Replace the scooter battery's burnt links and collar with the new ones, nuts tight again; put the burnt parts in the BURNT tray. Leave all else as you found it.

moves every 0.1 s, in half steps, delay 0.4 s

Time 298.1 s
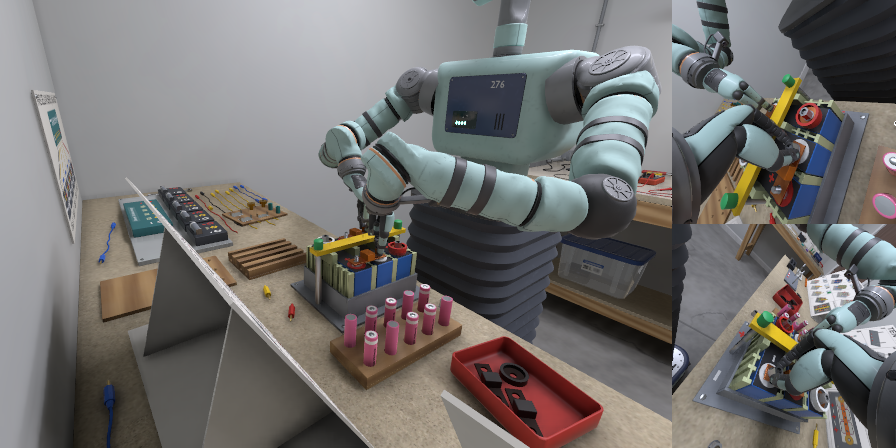C520 R523566424500600500533500405001t512530604i513550605m506537555e504538516 L527566395500600500511500401002t514471604i514450605m506462553e598533363

hold
R502496502500506502500 Lt498489497i502511496
R502498502500536502500 L502494502500502500500t499496499i500504499
R502498502500564500500t502511496i502489496e524526499 Lt500501500i500499500
R502496502500546500500t501504499i501496499 L504496502
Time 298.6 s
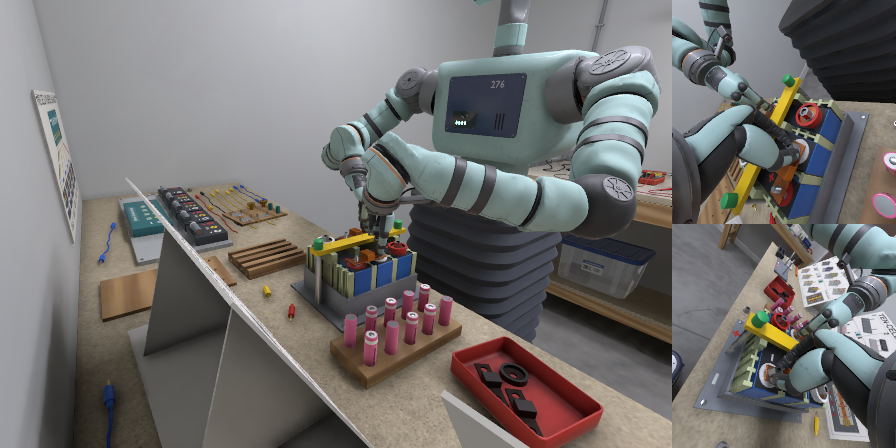C520 R523566424500600500524500403001t512530604i513550605m506537554e506540516 L527566395500600500511500401002t514471604i514450605m506462553e598533363

Rt500499500i500501500 Lt500501500i500498500
R502498502500502500500i500501500 Lt500502500i500498500
R502498502500494500500t500498500i499502500 L500496500500498500500i500497500
R502498502500458500500t500498500 L500490502i500498500
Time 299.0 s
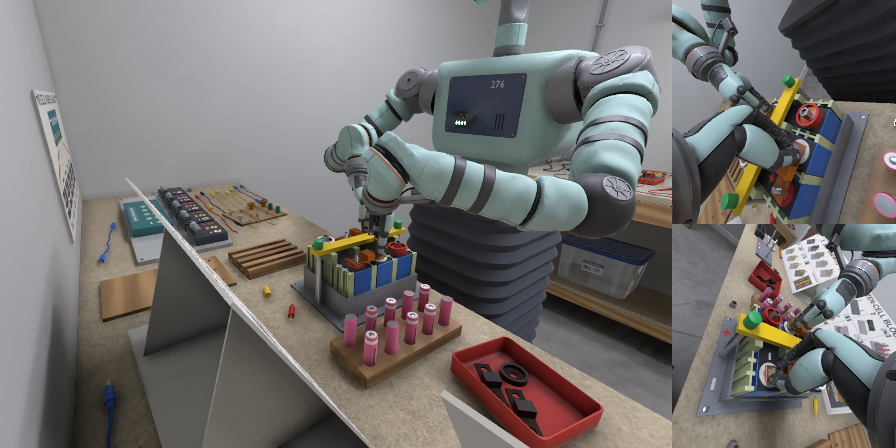C520 R523566424500600500498500400002t512530604i513550605m506538553e509543516 L527565395500600500510500401003t514472604i513449605m506462553e597533363

R502498500500418500500t500497500i500503500e468464497 L502486502t500502500i500498500m500501504
R500496500500400500500 L502482500t499502500m500501506
R500496500500396500500t501502500i501497500m499499509e471466461 L502480500i499499500m499501507
R500496500500396498500t501504500i500495500 L502486502m499500505
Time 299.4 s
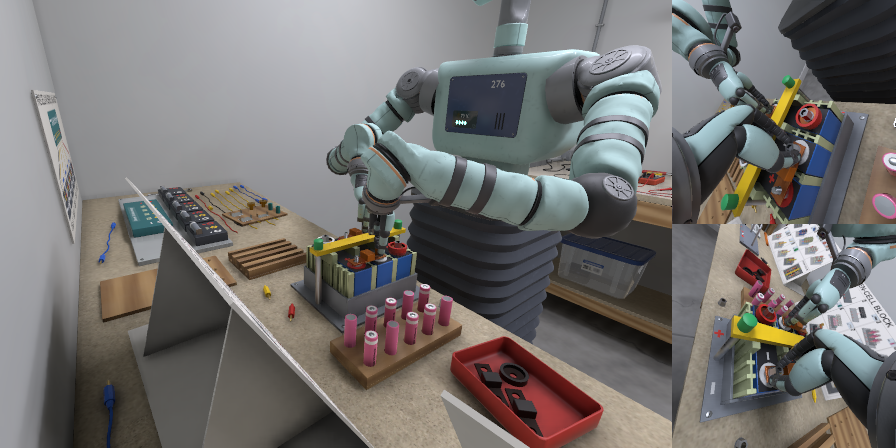C520 R523566425500600500493500400004t512528604i513552605m506538553e509544516 L527565395500600500511500401007t514474604i513447605m506462553e597533363

R502494500500402498500 Lm500500502
R504494500500440500500t500503500i499500499 Lm500500502
R502496500500480500500i501494498 Lm500500502
R502496502t501509497i502489496m500500498
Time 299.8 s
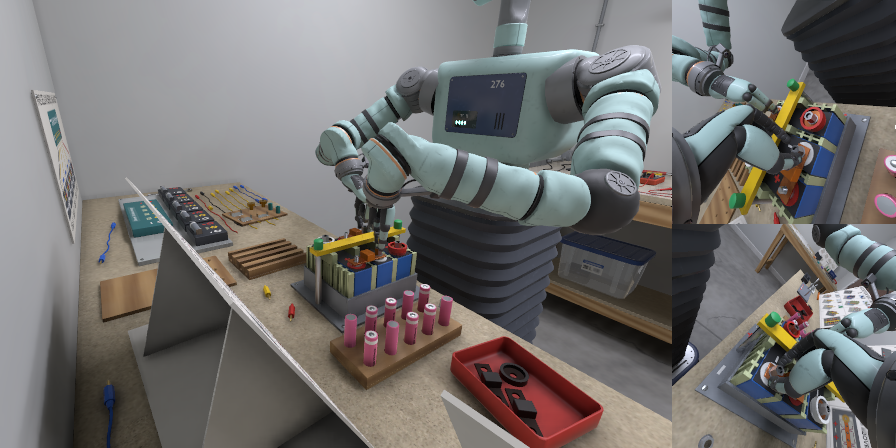C520 R523566425499600501559501419007t512526604i513555606m506537555e502536512 L527562395500600500511500401009t513476604i513445605m506464558e597531362

Rt502515494i503484494
R502496502500506500500m500500497
R502498502500534500500t501514495m500500497e509516524
R502498502500564500500
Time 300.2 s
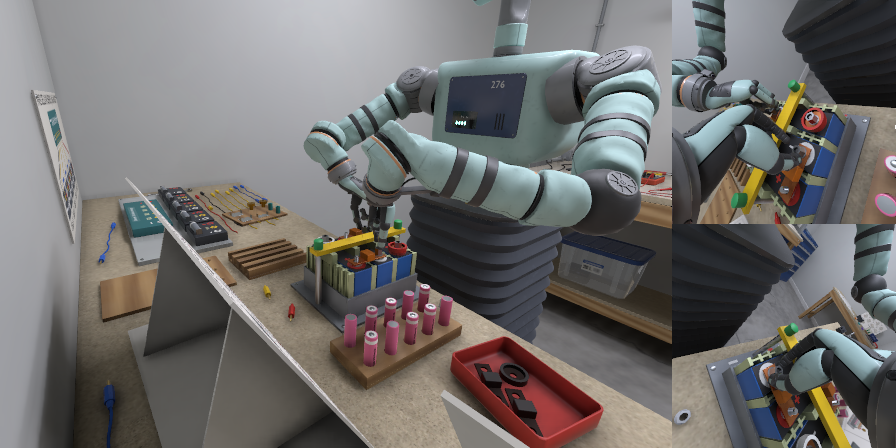C520 R523566424500600500589500455003t513528604i513552605m505537562e499531504 L527562395500600500511500401009t513476604i513445605m505464561e597531362

R502496504498578500500m500500497
R502496504498578500500t503514495e516522541
R500496502500562500500
R500496500500546500500t505514495m500500498
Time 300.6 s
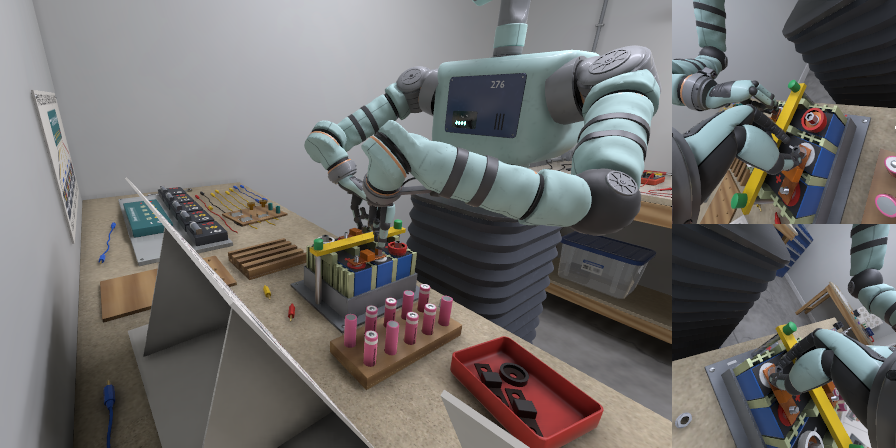C520 R523566424500600501584500445001t513530604i514550605m505537559e500533506 L527562395500600500511500401010t513476604i513445605m505464562e597531362

R500496500500534500500
R502496502500524502500
R502496502500514502500t505514495i501486495m500501498
hold
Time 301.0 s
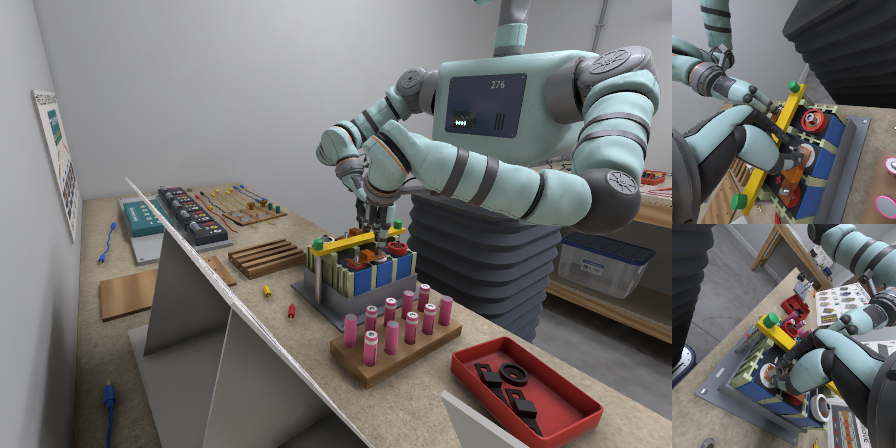C520 R523566425500600500543500410001t511530604i514550605m505537556e503537515 L527562396500600500511500401010t513476604i513445605m505464562e597531362

hold
hold
Rt503507498i501493498 L514476499500494500500t500503500i500497500
R500496502500502500500t499500500i500500499 L530456499500486500500
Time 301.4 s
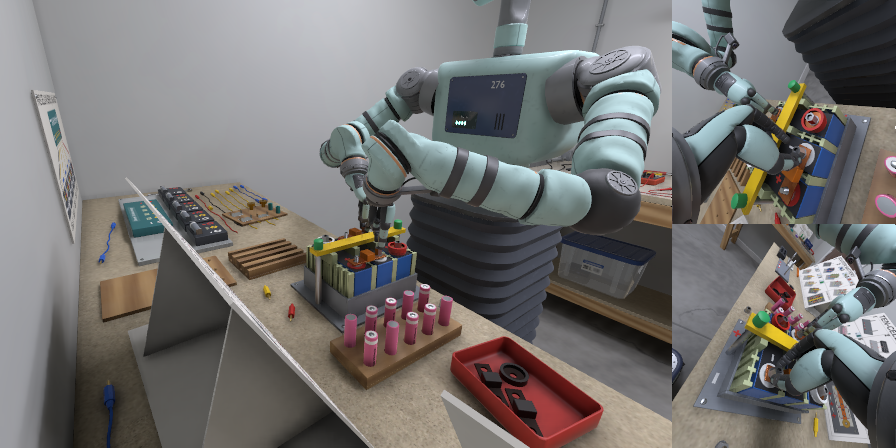C520 R523566425500600500524500403001t511530604i514550605m505537554e504538517 L527562395500600500511500401010t513476604i513445605m505464562e597531362

Rt500499500i500501500 L564466496500470500500
R502498502500498500500t500498500i500501500 L598484494500456500500e615524468
R504496500t500498500i500501500 L616496494500450500500e637530477
R502494500t500497500i500502500 L616510492500452500500
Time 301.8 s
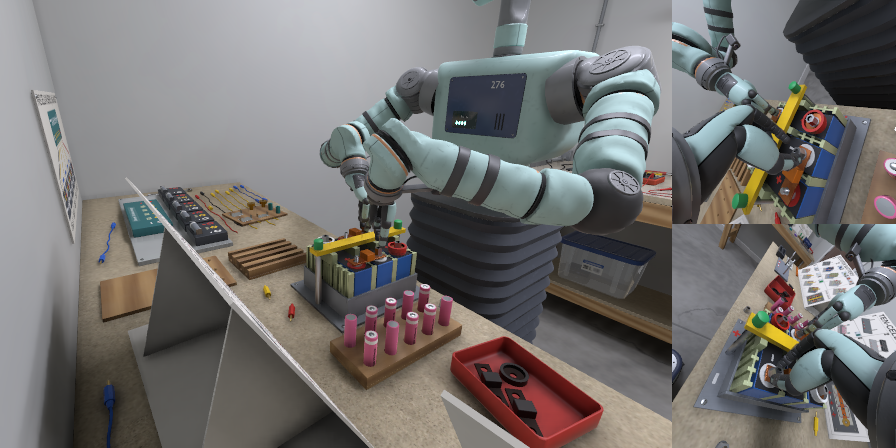C520 R523566425500600500524500403002t511530604i513550605m505538553e504538517 L528560395500600500513500401010t513477604i513444605m505464562e598531360

R502492502 L590546495502464500500
R500488502t501497500m500500502 L558582498502478498500
R498484502m500501503 L528604499e556556552
R498478502t502498500i500501500m500500504 L508608500e528556557
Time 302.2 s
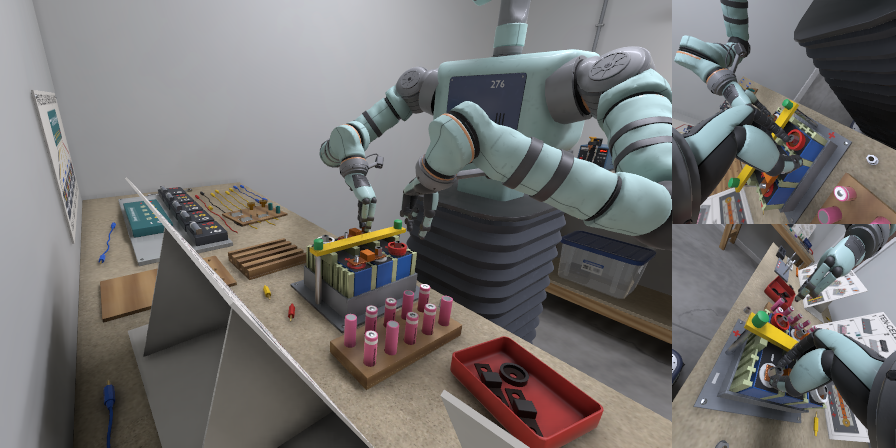C520 R523565425500600500525500403005t511528604i513553605m505538553e504538517 L547555394499600499542500409014t513479604i513442605m505464562e621534354

R496466506500496500500m500499506 L502588502498500500500e516542545
R493458514500490500500t501497501i500503500 L502562504e509528532
R479466537500476500500t500497501e485474529 L502532502
R464482557500462500500m500500503e492476550 L502508502
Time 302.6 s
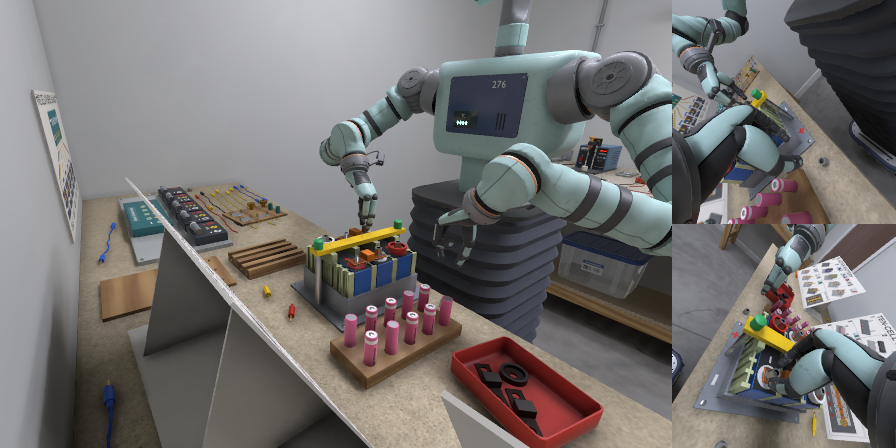C520 R523563425500600500524500403009t511525604i513555605m505538555e503537516 L561572393500600501558501419014t513479604i513442605m505464562e642544360

R456506566500458500500m500500502e500484556 L500498502
R458528564500458500500
R472560543500474500500
R485588523
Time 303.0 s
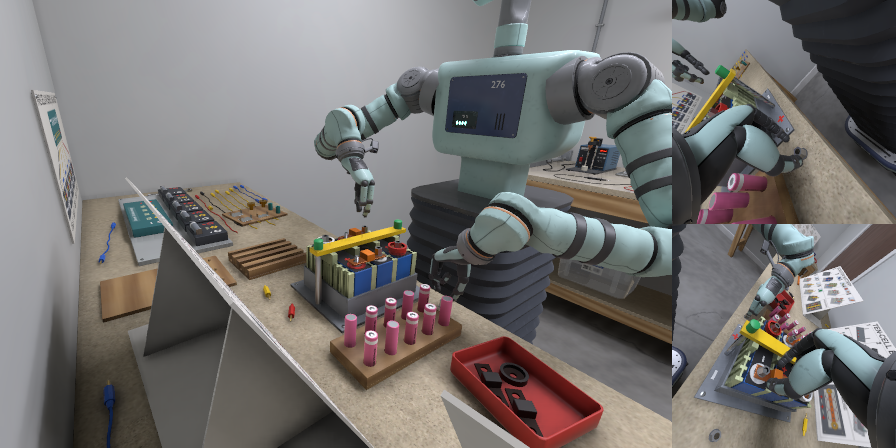C520 R520556428500600500534500406012t512522605i513557605m505537560e500532519 L561587393500600500558500419014t513479604i513442605m505464562e644550368

R496596508
R502590502
R502572502
R502550502e524530495
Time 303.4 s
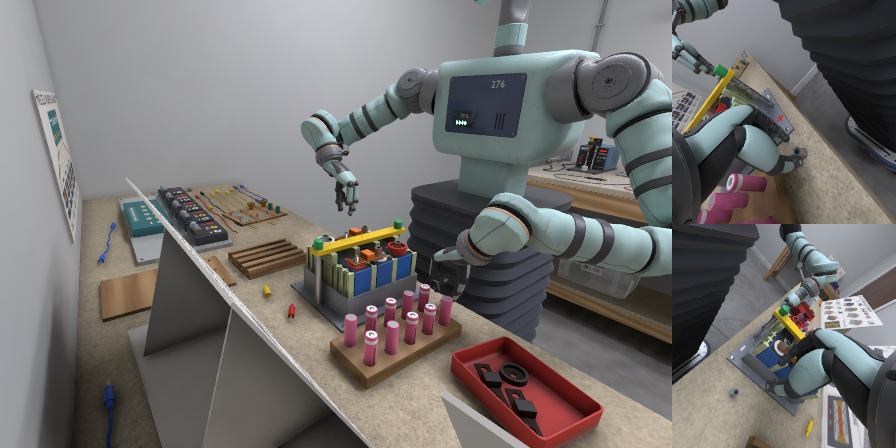C520 R511563441500600499558500419014t512521605i513558605m505537562e502531529 L561587393500600500558500419014t513479604i513442605m505464562e644550368

R502524500
R502506500
hold
hold
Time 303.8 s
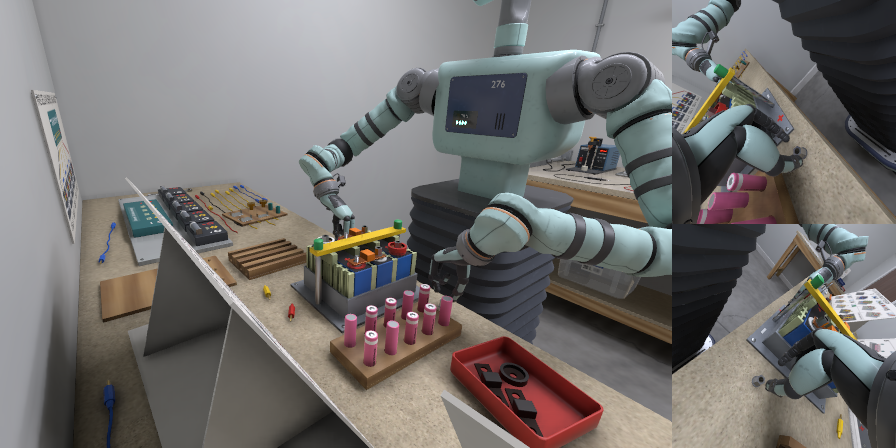C520 R511583442500600500558500419014t512521605i513558605m505537562e509540530 L561587393500600500558500419014t513479604i513442605m505464562e644550368

hold
hold
hold
hold
hold
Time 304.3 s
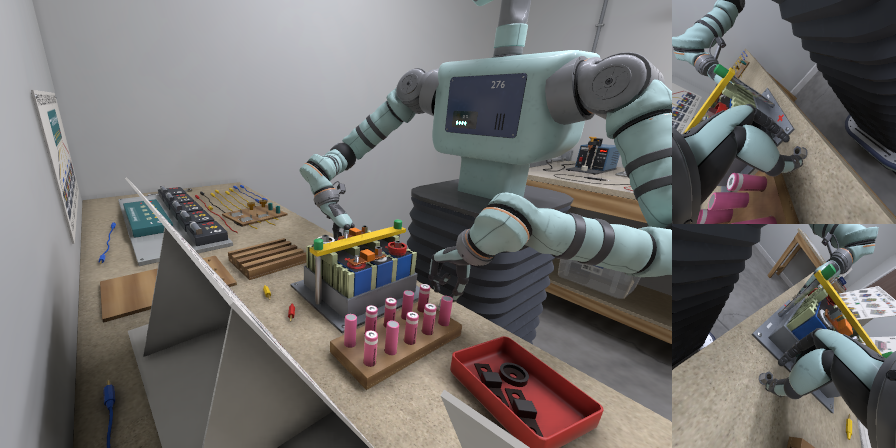C520 R511587442500600500558500419014t512521605i513558605m505537562e511543530 L561587393500600500558500419014t513479604i513442605m505464562e644550368

R498504502 L502504502
R498512504500502500500t501502500i500498500 L500510502t500498500i500503500
R500516502500504500500t501507499i500495499 L500514500500502500500t500495499i500504499
R500514502500504500500t500502500i499498500 L502514500t500498500i500502500
R500512502500504500500 L502512502t500496499i501504499
R502508502500506500500t500498500i500501500 L502508502500502500500t500491498i501509498m500500498
R502504502 L502504502t500499500i500502500m500499500
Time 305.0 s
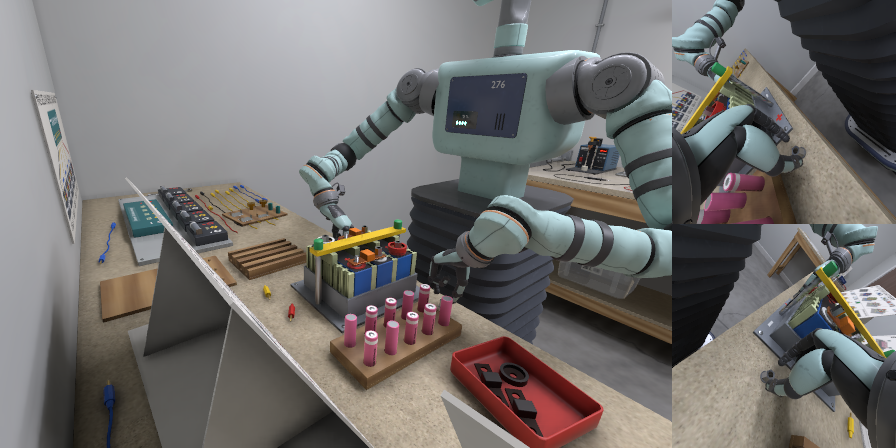C520 R510588442500600500558500418014t512521605i513558605m505537562e512543530 L561589393500600500558500419013t513479604i513442605m505464562e644551368

R502502500500504500500 Lt499503501i499497501m500500501
L500500500t500505501i499495501
Lm500500501
hold
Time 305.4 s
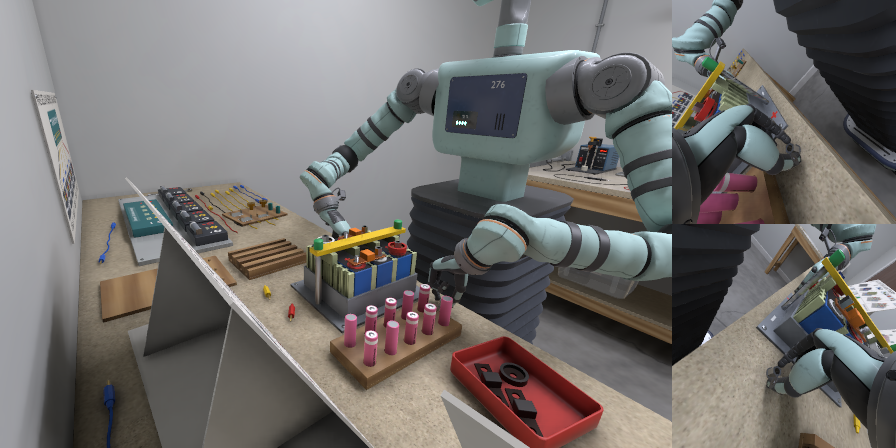C520 R510591442500600500555500417010t513524605i512556605m505537562e513545530 L561592393500600500557500418008t513476604i513446605m505464562e644552369

Rt500503500i500499500 Lt500497500i500502500
Rt500505500i500497500 Lt500495500i500504500
Rt500505500 Li500504500
Rt500505500i500496500 Lt500496500i501505500
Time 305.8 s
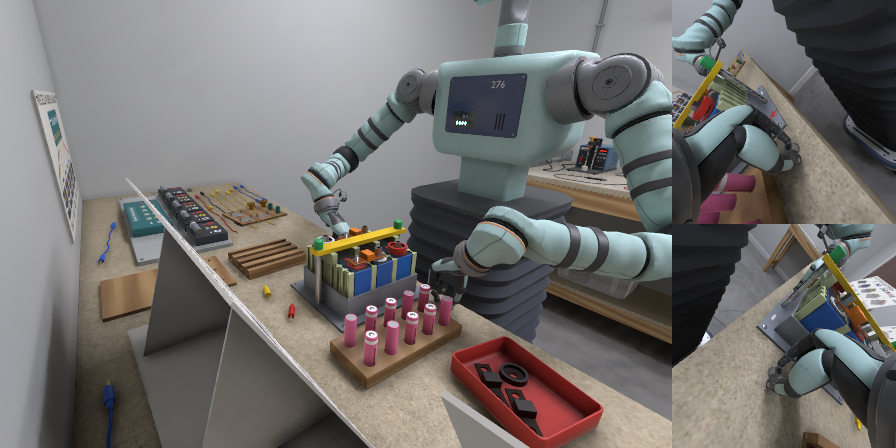C520 R510592442500600500553500415011t513523605i513556605m505537562e514545530 L561592393500600500557500418010t513477604i513444605m505464562e644552369

Rt500504500i500496500 Lt500496500i501505500
Ri500496500 Lt500498499i500503499
Rt500502499i500498499 Lt501492497i501508497m500500498
Rt501508497i501493498m500500499 Lt501486495i502513495m500500497
Rt501515494i502488495m500500497 Lt501485495i502514495
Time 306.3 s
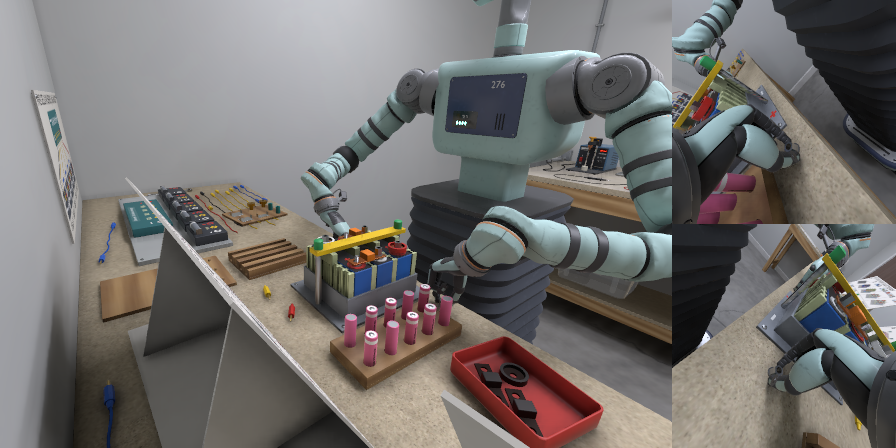C520 R510592442500600500553500415005t513528605i513553605m505537562e514545530 L561592393500600500557500418004t513473604i513448605m505463562e644552369

Rt501516494i502486495 Lt501485495m500500497
Ri502485495m500500497 Lm500500497
Rm500500497 Li503514494
Lt502486495m500500497
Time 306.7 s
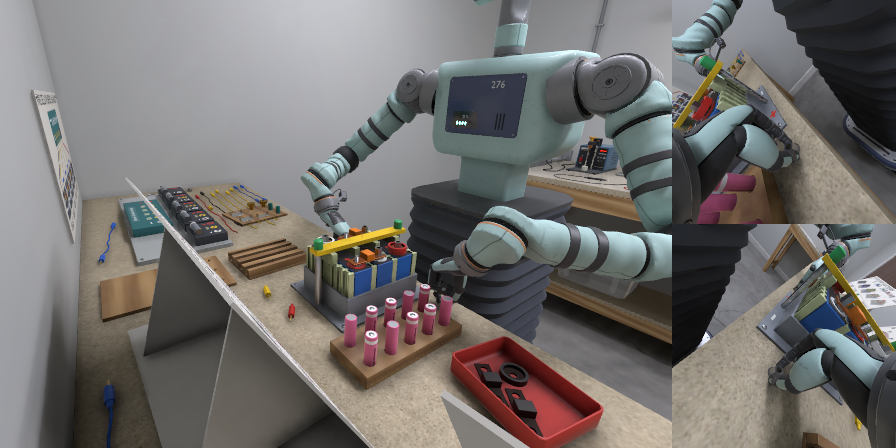C520 R510592442500600500553500415002t513529604i513551605m505537562e514545530 L561592393500600500557500418002t513471604i513450605m505463561e644552369

Rm500500497
hold
R502492502 L502492502m500500498
R502470502i503486494m500500498 L502472502
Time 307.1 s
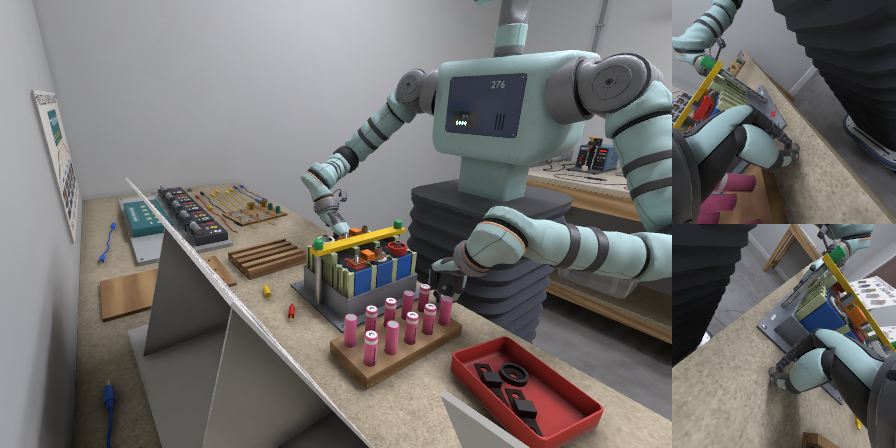C520 R510592442500600500553500415001t513531604i513551605m505537559e514545530 L561592393500600500557500418001t513470604i513450605m505463558e644552369

R500444500 L502446500
R500416500 L502418500m500499498e491470466
R502394500t502515495m500501498 L500396502e484460457
R504386496 L498388500e474450449
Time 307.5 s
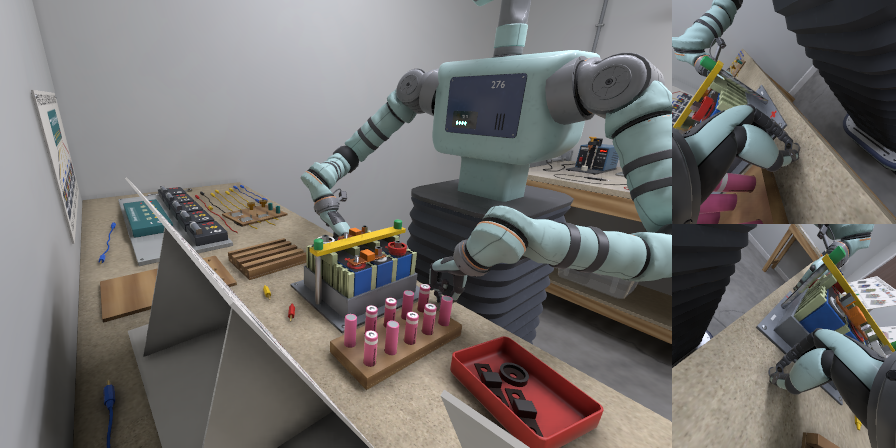C520 R510592442500600500553500415001t512531604i513551605m505537556e513545530 L561592393500600500557500418001t513471604i515451605m505463556e644552369

R504394490500496500500 L490394498502498500500e468448449
R503422478500478500500 L470418497502482500500t503485495e461462465
R503454468500460500500 L450444494500466500500e455480484
R505474464500450498500t504515494 L434470492500454500500e450496498
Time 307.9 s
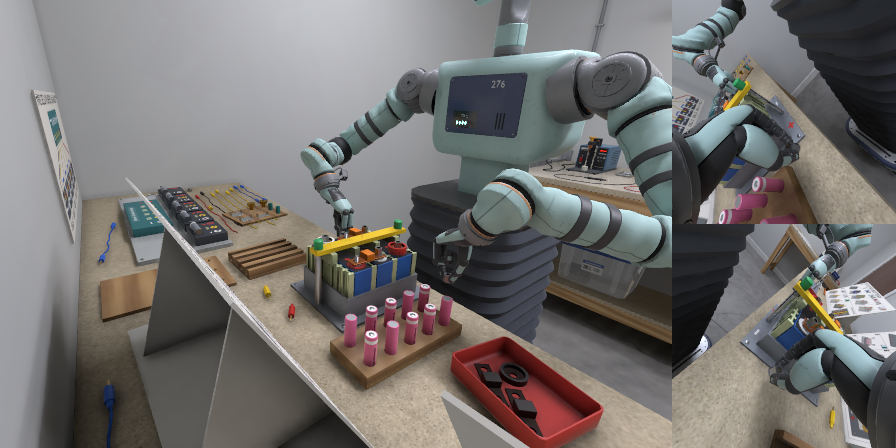C520 R510574442500600500553500415001t512531604i515550605m505537554e507537531 L561575393500600500557500418001t513471604i515451605m505462553e642545362

R505484462500446498500 L424488493500448500500e446508508
R504492458500446500500 L420494493500446502500e443512516
R504496456498444500500 L418496491500444502500e439510520
R506498458498444500500 L418498491500444502500e435508522
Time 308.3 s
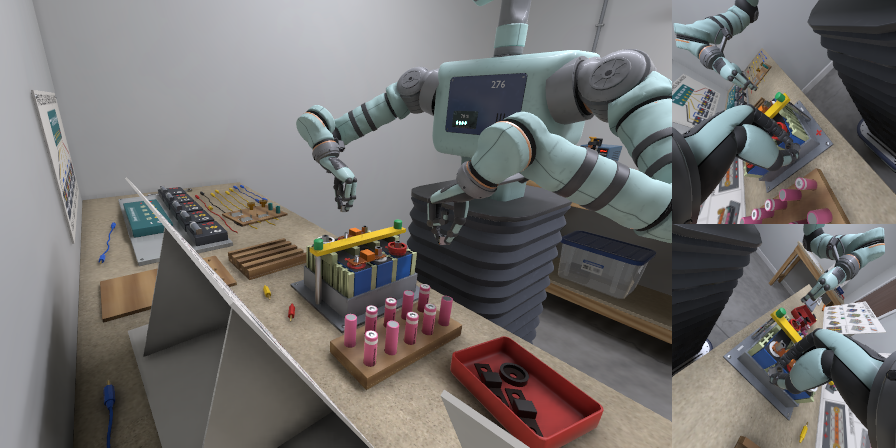C520 R511557437499600500566501425001t512530604i515550605m505538553e498528523 L554557392500600500567500426001t513471604i515451605m505462553e634537354

R507498462500446502500 L420500493500444502500e433508526
R505500466500446502500 L428502493498446502500e439508528
R505506468500448502500 L440506494498450502500e447510530
R505518476500460502500 L462520497498460502500t504485495i501514495e467516529
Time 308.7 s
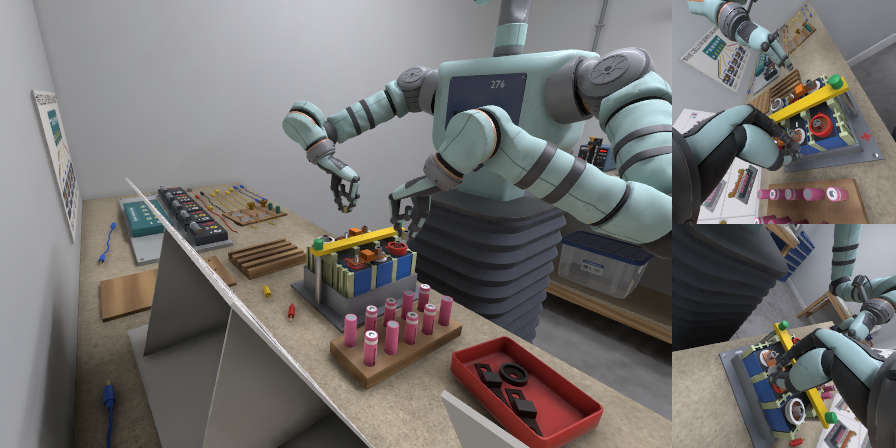C520 R511556427500600500591500459001t513531604i515551605m505538553e495524505 L536556390501600500591499459001t513471604i515451605m505462553e620538357

R505528484498472500500 L480532499498470502500e487518526
R504520492498486500500 L492522500498484502500
R502506500500496502500 L500508502
L502500502500498500500t500487495i502515494
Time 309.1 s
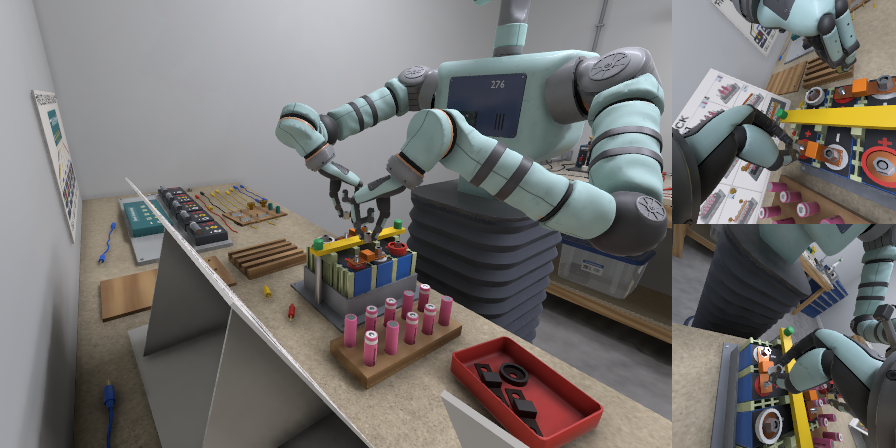C520 R512557419500600500600500500001t513531604i515551605m505538553e497520487 L520557388501600501600499499001t513471604i515450605m505462553e607539362

L502498502
hold
hold
R500498498 L502498498
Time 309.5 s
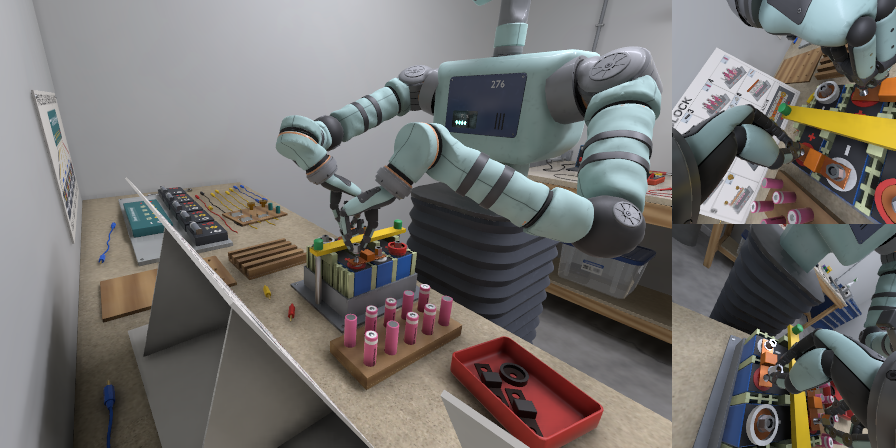C520 R512562417500600500599500513001t513531604i515551605m505538553e500520482 L517562388500600500599500513001t516470604i514450605m505462553e606542366

R500500494 L502500496
R502502496 L502504498
R502506500 L502506500
R502506502 L502506500
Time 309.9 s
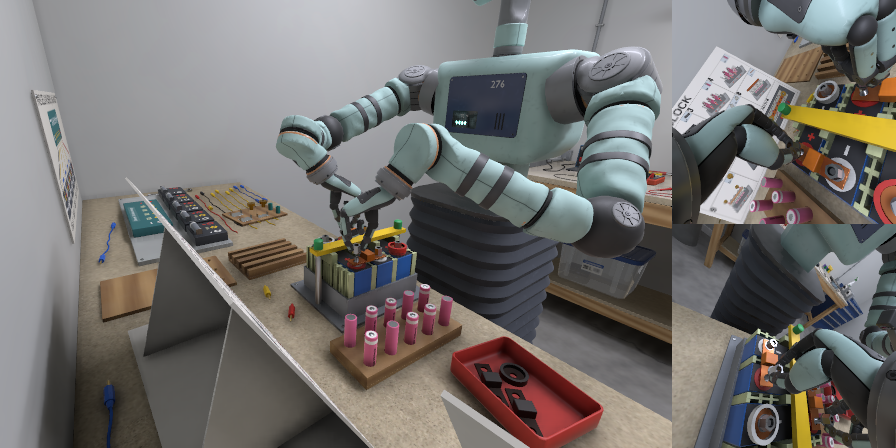C520 R512562417500600500599500513001t513531604i515551605m505538553e499520482 L517562388500600500599500513001t516470604i514450605m505462553e606542366

R500504502 L502504502
R500502502 L502502502
R502502502 L502502502
R502502502t503514495 L502502502t499486495
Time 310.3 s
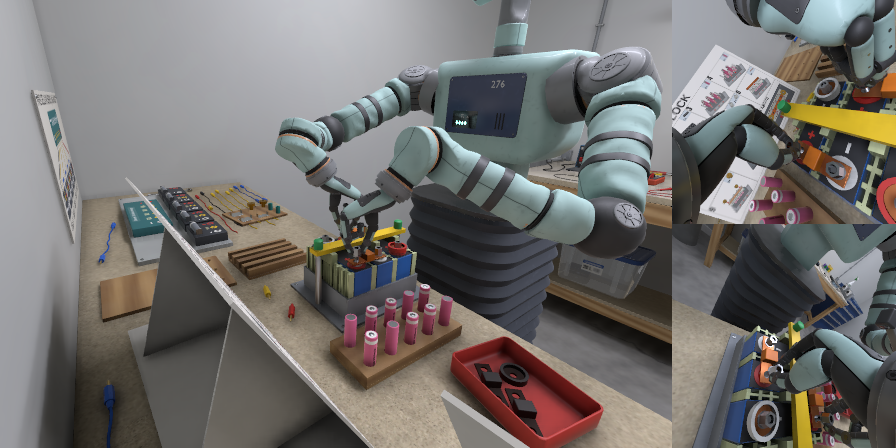C520 R512563416500600500599500513001t513531604i515551605m505538553e500521481 L517563387500600500599500513001t516470604i514450605m505462553e606542366

R502500502500508500500 L502500502498508500500
R502498502500546500500 L500500502498548500500
R500498504500590500500 L500500500500590500500e501468468
R500498504498608500500e497548590 L498498500500608500500
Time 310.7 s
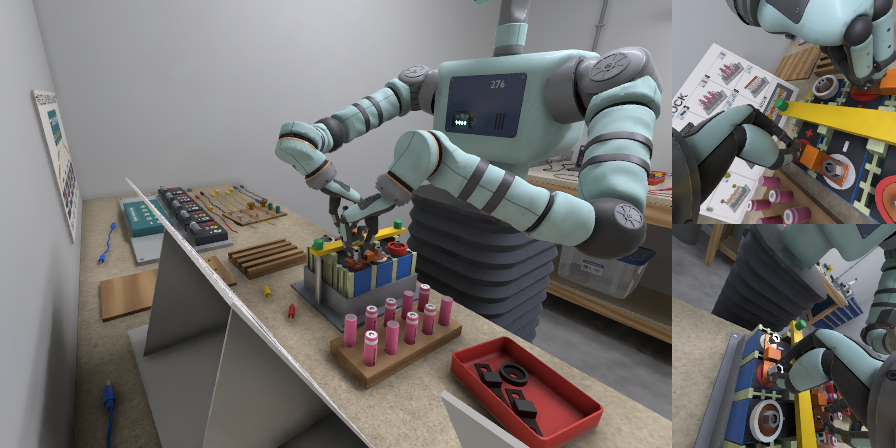C520 R512564416500600500599500513001t513531604i515551605m505538553e501521481 L517564387500600500599500513001t516470604i514450605m505462553e607543366

R500498504498610500500 L498498502500612500500
R500498504500612500500e509538580 L498498502502612500500e442464504
R500498504500612500500 L498498502502612500500
R502500504498612500500e518532551 L498498502502614500500
